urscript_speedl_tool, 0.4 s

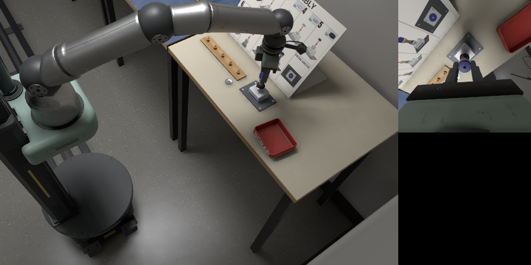R 264 916 815, 0 100 0, -13 0 -99, 28. Base. Camera 1030, 4 84 53, 100 -5 0

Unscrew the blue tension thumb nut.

speedl(in_tool([0.001, 0.000, -0.001, 0.00, 0.00, 0.79]), a=5)
rq_move(155)
set_base([0.000, 0.000, 0.000])
